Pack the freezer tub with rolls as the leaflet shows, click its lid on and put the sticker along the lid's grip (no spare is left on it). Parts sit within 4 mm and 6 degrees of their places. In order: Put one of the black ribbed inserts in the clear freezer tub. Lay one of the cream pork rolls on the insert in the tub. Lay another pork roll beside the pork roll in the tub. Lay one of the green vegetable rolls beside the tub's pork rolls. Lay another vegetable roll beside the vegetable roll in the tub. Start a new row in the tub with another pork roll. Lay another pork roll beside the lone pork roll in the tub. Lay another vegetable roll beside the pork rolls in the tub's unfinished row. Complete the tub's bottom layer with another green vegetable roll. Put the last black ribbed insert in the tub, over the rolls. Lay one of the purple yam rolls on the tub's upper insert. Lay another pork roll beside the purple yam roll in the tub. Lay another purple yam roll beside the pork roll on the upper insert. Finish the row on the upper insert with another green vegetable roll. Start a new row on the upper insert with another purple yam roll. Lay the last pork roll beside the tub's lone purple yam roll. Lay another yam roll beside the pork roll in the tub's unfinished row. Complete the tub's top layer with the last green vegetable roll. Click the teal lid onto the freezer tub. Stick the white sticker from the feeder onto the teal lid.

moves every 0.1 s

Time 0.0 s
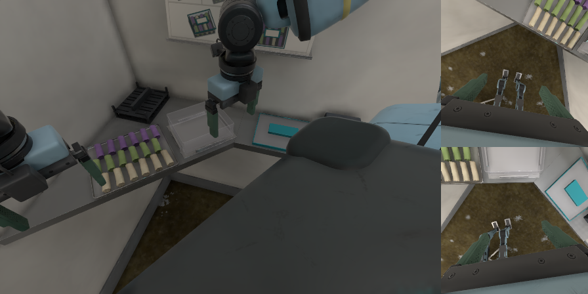C550 R505584343499600500576501565110e576499333 L432580290500600501576500566110e388524227 E459550

hold
R507501499 L511499499500495494500
R518504496 L528498498499487485500
R532507493 L545493497497479475500
R542509491 L558485497494473467500
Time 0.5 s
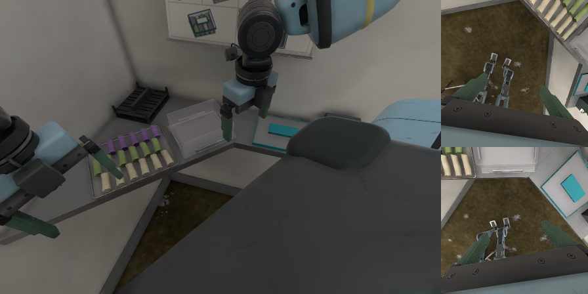C550 R515586341499600500576501565110e584502331 L446578289526596501556484581110e387528227 E459550

R540508491 L561475498490470463500e494520496
R530506493 L557467500486469462500e495519496
R517504496 L549461503482469462500e495519495
R507502498 L542457506480470463500e495519495
L533453510477471464500e495516494
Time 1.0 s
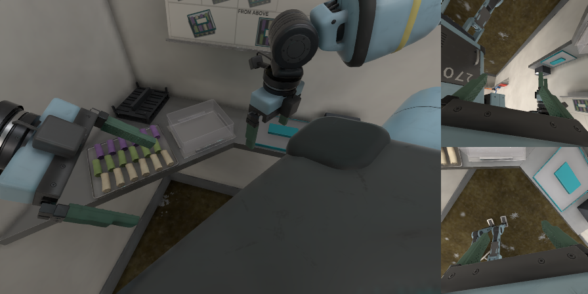C550 R527589338499600500576501565110e600512327 L473559291580560509493495600110e384538225 E459550

R500500500 L525452513475472464500e496514494
L515453518474473465500
L507455523472473466500
L496460529472472467500
L487466534473471468500
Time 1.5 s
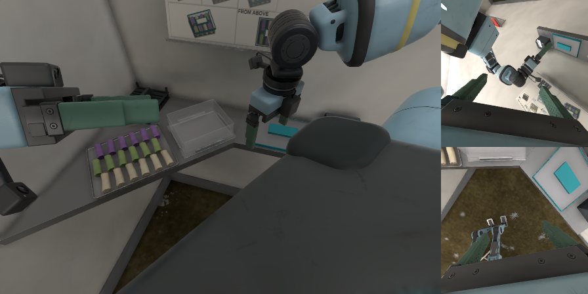C550 R526589338499600500576500565110e600512327 L477536303592515536462556573110e382543222 E459550

L476473537474469468500
L466478539475468468500
L457482537478468467500
L450484534481468466500
L445489528483470464500
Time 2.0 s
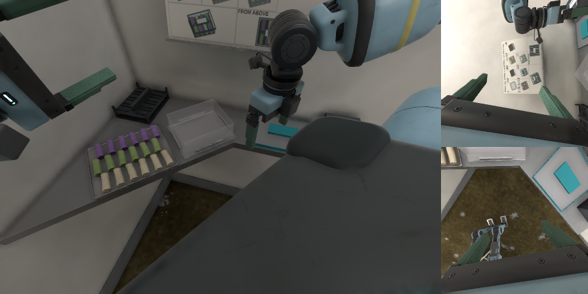C550 R526589338499600500576500565110e600512327 L456525322558490581485596523110e379537216 E459550

L443494521484472461500
L444503515483474460500
L446511509482476459500
L452522504481478459500
L457532499480479459500
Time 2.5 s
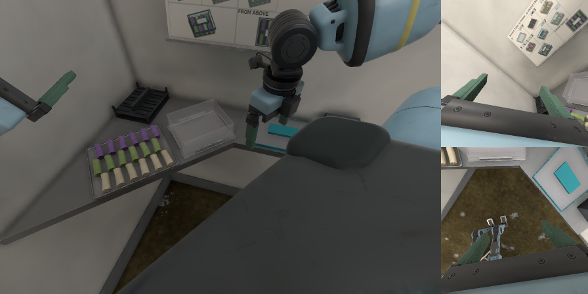C550 R526589338499600500576500565110e600512327 L428531327509496599554584498110e377542211 E459550

L462541494479479460500
L466548488478479461500
L471553481476478462500e498507495
L476555474476476464500e498504495
L483557466475475467500e499505495
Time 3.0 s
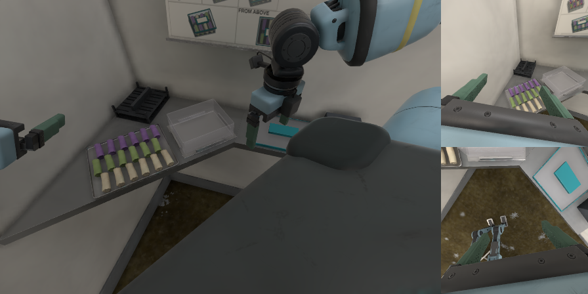C550 R527588338499600500576500565110e600512327 L412558317481542589596527508110e376547208 E459550

L489556459474475469500e499506495
L493553453474475472500e499506494
L498549448473475476500e499506495
L502541444472476480500e499503496
L505537440471476483500e499503496
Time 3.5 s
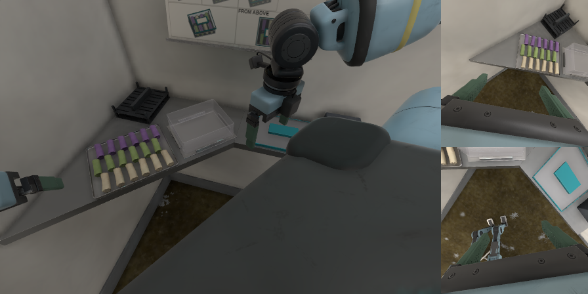C550 R527589338500600500576500565110e600512327 L410584290479586546588496548110e376551205 E459550

L506528446475480487500e499502496
L505517458481485492500
L503510473487491495500
L502503489
hold
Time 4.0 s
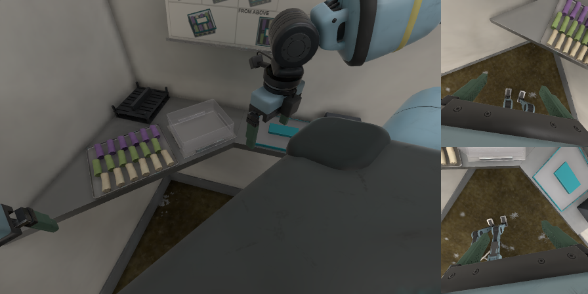C550 R527588338499600500576500565110e600512327 L412591274483597520577500564110e375552203 E459550

L500500501
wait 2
B500500499
B501499494
B504498486
B507497476
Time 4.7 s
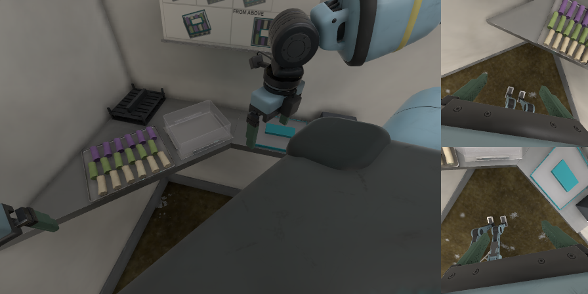C550 R527588338499600500576500565110e599512328 L412591274483596520577500564110e376552202 E459550

B509496465
B511495456
B514494448
B516493441
B517492434
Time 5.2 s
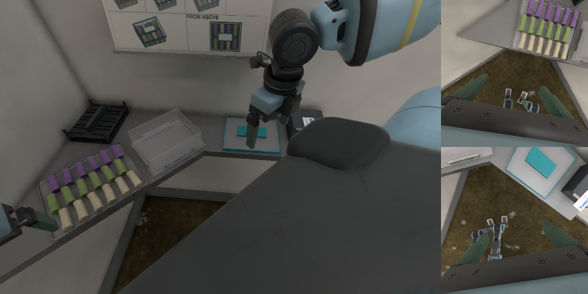C550 R527588338499600500576500565110e598512328 L412591274483597520577500564110e376552199 E459550

B518491429
B519490424
B520489421
B520489419
B520489419
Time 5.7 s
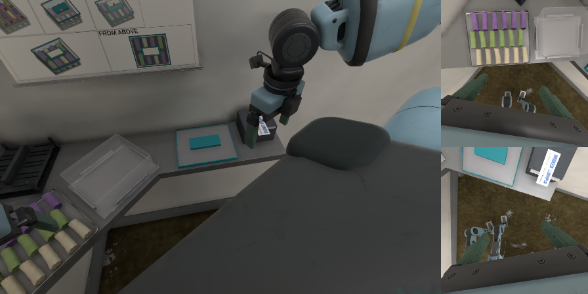C550 R527588338499600500576501565110e597512328 L412591274483597520577500564110e376552197 E459550

B521490419
B521490421
B519490424
B518491429
B517492435
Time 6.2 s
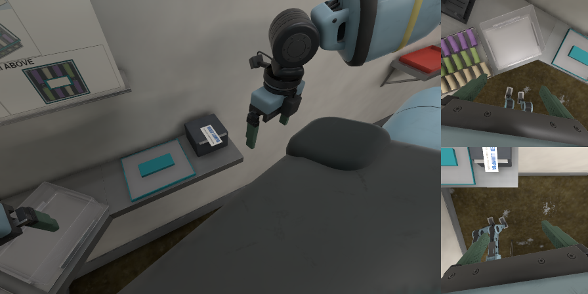C550 R527589338499600500576501565110e598512328 L412591274483597520577500564110e376552198 E459550

B515493440
B513493448
B511494457
B509496466
B507497474
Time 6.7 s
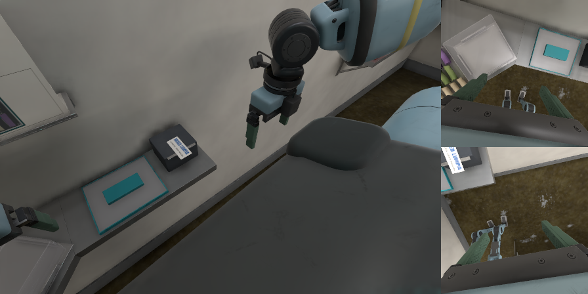C550 R526589338499600500576501565110e599512327 L412591274483597520577500564110e376551201 E459550

B504498484
hold
hold
hold
hold
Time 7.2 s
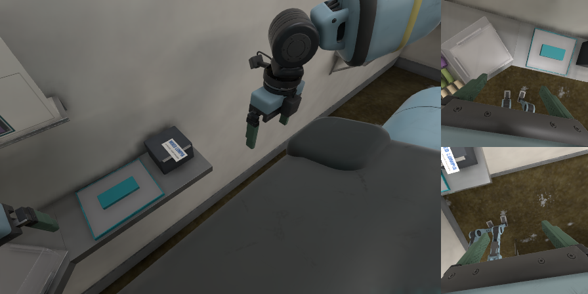C550 R527588338499600500576500565110e600512327 L412591274483596520577500564110e375552203 E459550

hold
hold
hold
hold
E509498
E532491
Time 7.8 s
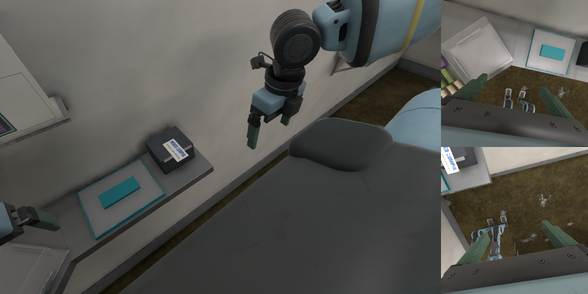C550 R528589338500600500577500564110e602512325 L413591276484597520578500563110e375552205 E460549

E565482
E599474
E624467
E636464
E633464
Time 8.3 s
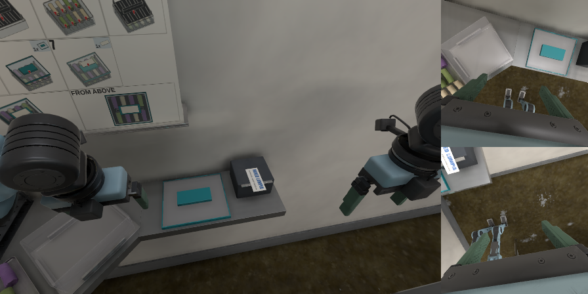C541 R580591303500600500599500512110e635515253 L450594313497597526599500511110e380554274 E493541

E615469
E585477
hold
hold
hold
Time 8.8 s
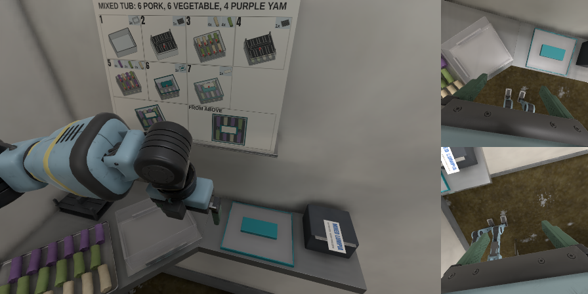C535 R601593268500600500597500476110e634517202 L482596324507597525597500475110e403556312 E514535

hold
hold
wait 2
L489503507500500500460
L477505514500500500460
L464508521500500500460
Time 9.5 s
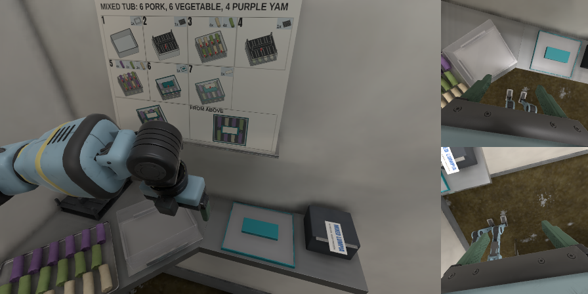C535 R601593268500600500597501476110e634517201 L476597328507596525597500474086e398557310 E514535

L457510526500500500460
L453511528500500500460
L453511528500500500470
L452511529e469497475
L452511529e474495477
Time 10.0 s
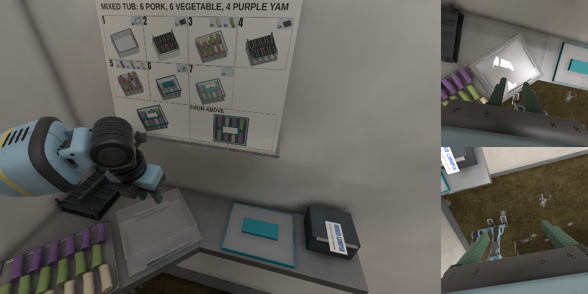C535 R601593268500600500597501476110e634517201 L451603343507597525597500474034e379557298 E514535

L453511529
L452511529
L453511529500500500500
L453511529
L453511528
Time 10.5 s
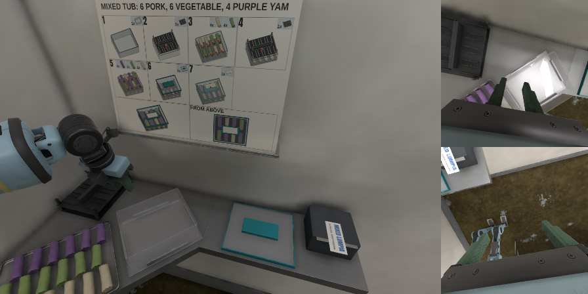C535 R601593268500600500597500476110e634517201 L425609359507597525597500474034e370557288 E514535

L453510528
L452511529
L453511529e501498502
L454511529
L453511529
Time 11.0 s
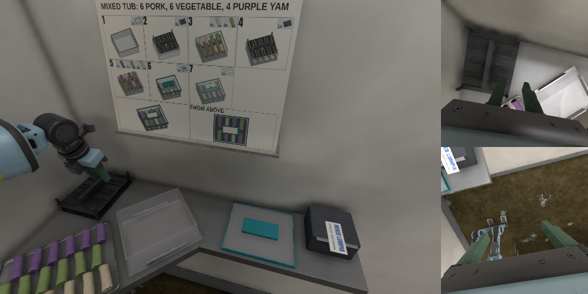C535 R601593268500600500597500476110e634517201 L399615374507597525597500474034e370557288 E514535

L455515527
L458517526
L473519518
L488520508
L497514502
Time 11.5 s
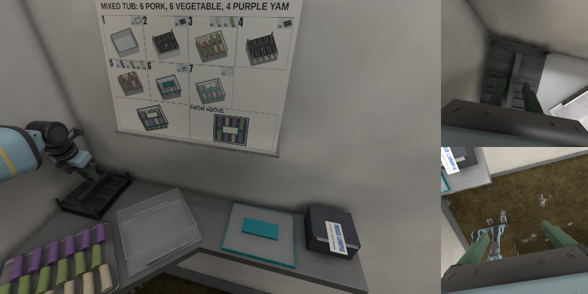C535 R601593268500600500597500476110e634517201 L384624383507597525597500474034e376561293 E514535

hold
hold
hold
hold
L500510500
L500520500500501500500
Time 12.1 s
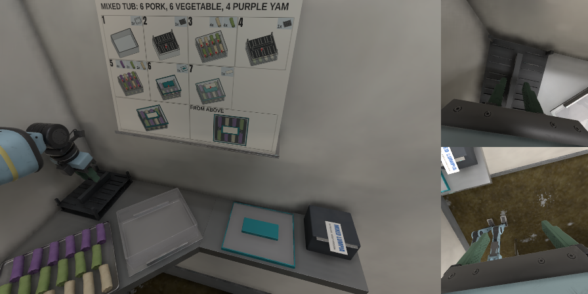C535 R601593268500600500597500476110e634517201 L384626384506597525597500474034e376563293 E514535

L501523500
L500519500
L500511500
hold
hold
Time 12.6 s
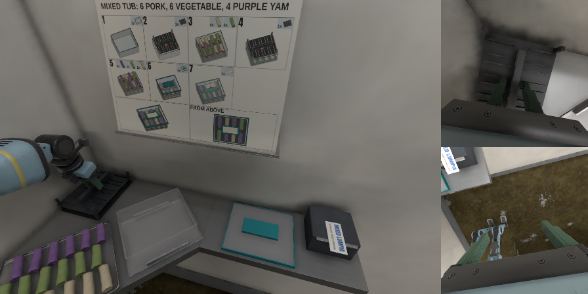C535 R601593268500600500597500476110e634517201 L384634384507597525596500474034e378566294 E514535

hold
L500500500500500500466
hold
hold
hold
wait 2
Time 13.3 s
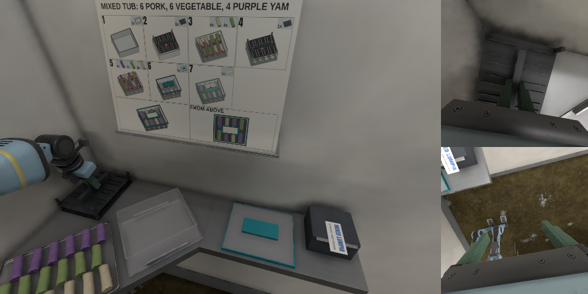C535 R601593268500600500597500476110e634517201 L384634384507597525596500474014e378566294 E514535

L500494500
L500482500
L501468498
L504458493e488481492
L512462483500501500500
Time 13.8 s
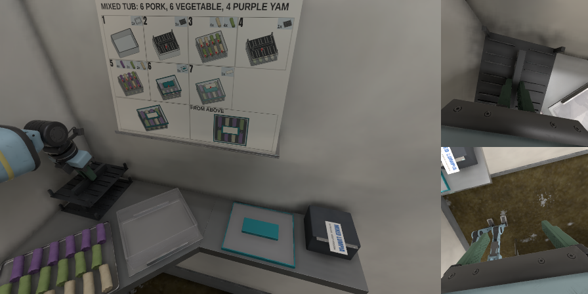C535 R601593268500600500597500476110e634517201 L385620382507596526596500474013e374561292 E514535

L523478471500503500500
L535494466500508500500
L544499470500514499500
L549500475500517499500
L550500477501519500500
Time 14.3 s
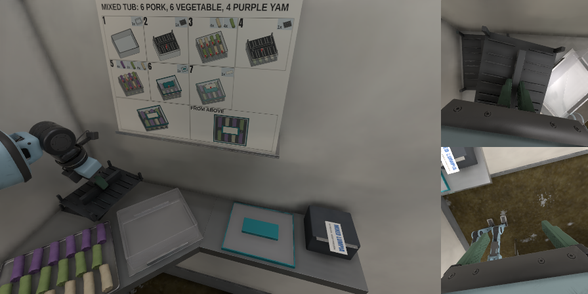C535 R601594268500600500597500476110e634517201 L406617366512596524589501454013e367558284 E514535

L550500477501519500500
L550500476501519499500e503498505
L551500476501519499500e505500507
L550499477501518499500e507503509
L550500476501517500500
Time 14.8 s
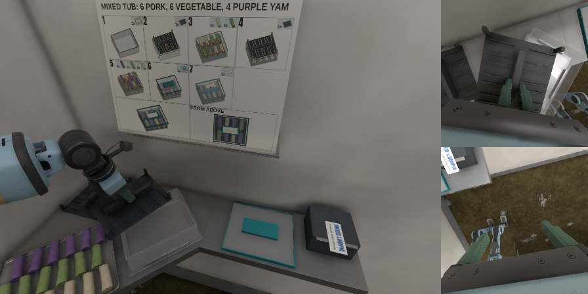C535 R601593268500600500597500476110e634517201 L433617354520596521568502427013e369559286 E514535

L549501477501516500500
L542501480501515500500
L529504486500512500500
L516506492500508500500
L506507497500504499500
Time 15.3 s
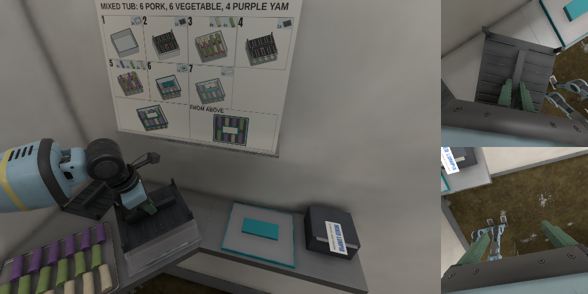C535 R601593268500600500597500476110e634517201 L450619346523596518550504414013e374562292 E514535

L501505499
hold
L500500500
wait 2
L501504502500500501500
L502508504501499502500
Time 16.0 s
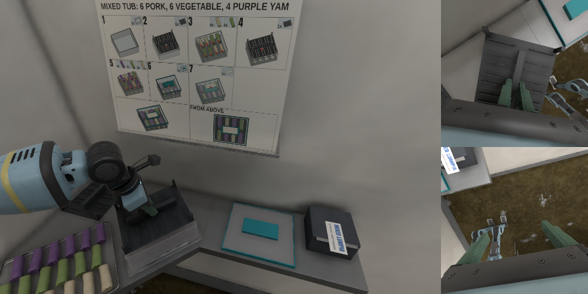C535 R601593268500600500597500476110e634517201 L450621346524596518550504413013e374563292 E514535

L502509502
L501506500
L499503498499500500500
L499502497
L499504498498500500500
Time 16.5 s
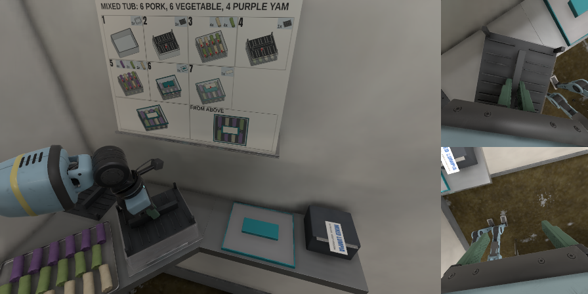C535 R601593268500600500597500476110e634517201 L450624346522596518551504414013e375564292 E514535

L500507500497500501500
L500513501497500501500
L501520501498500501500
L500525501499500500500e505506503
L500526500
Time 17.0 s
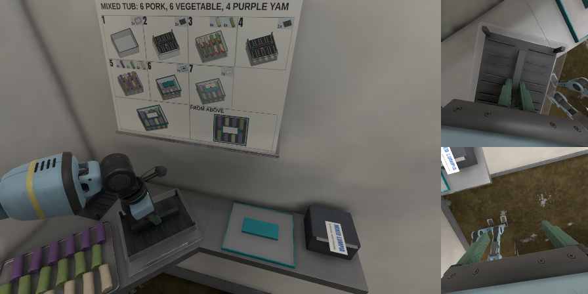C535 R601593268500600500597500476110e634517201 L450633347521597513551501414013e378567294 E514535

L500521500
L500515499
L500507500
hold
hold
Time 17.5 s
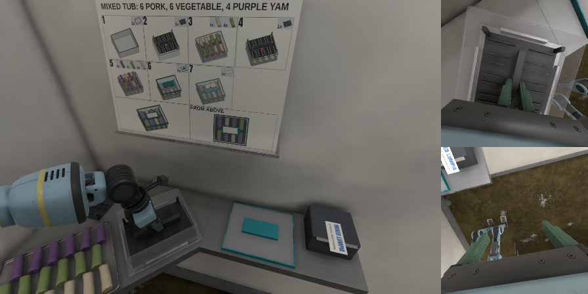C535 R601593268500600500597500476110e634517201 L450640347522597514551501414013e379569294 E514535

L500500500500500500515
hold
hold
hold
L500498500
L500488500
